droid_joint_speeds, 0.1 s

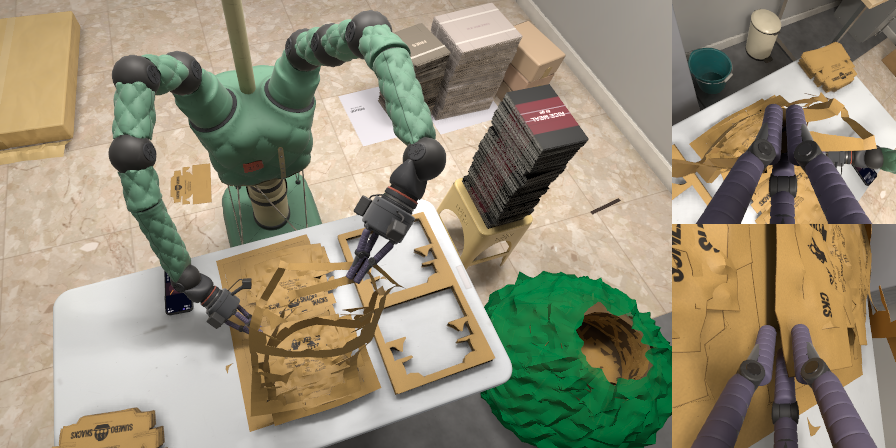R joints 20 43 48 55 92 35 -61, 696 -157 772, 64 58 -50, 37 33 87, 15. L joints -4 49 -13 61 34 51 160, 791 65 1248, 53 -68 -51, -27 -70 66, 5. Torso joints 212. Camera 1064 -86 1989, -45 18 -87, 30 95 4

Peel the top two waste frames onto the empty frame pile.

[0.00, 0.00, 0.00, 0.00, 0.00, 0.00, 0.00, 0.82, 0.05, 0.23, 0.00, -0.27, 0.01, 0.06, -0.02, 1.00, 0.000]
